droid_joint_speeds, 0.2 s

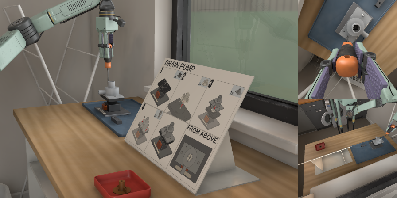R joints -47 112 72 69 74 114 38, 777 87 245, 0 0 -100, -92 -38 0, 31. Torso joints 619. Base. Camera -21 -1272 403, 58 78 -22, 80 -60 0

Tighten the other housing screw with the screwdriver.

[0.00, -0.09, -0.13, 0.03, 0.11, 0.05, 2.18, 1.00, -0.001, 0.000, 0.000, 0.00]
